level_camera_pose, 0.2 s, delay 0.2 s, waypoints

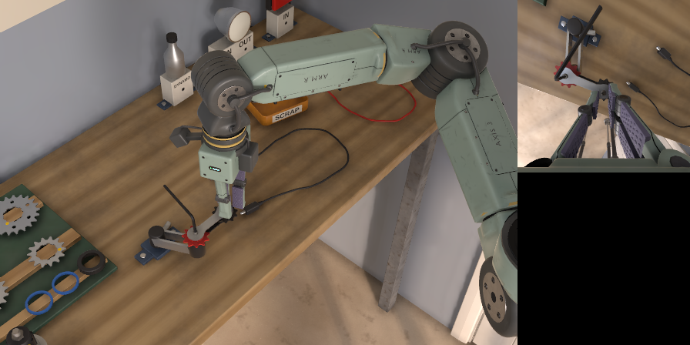R -51 840 731, 0 100 0, 32 0 95, 15. Camera 940, 0 72 69, 100 0 0
R487710433500600500532500595015

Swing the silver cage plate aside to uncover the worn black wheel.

R486710432500600500595500530015
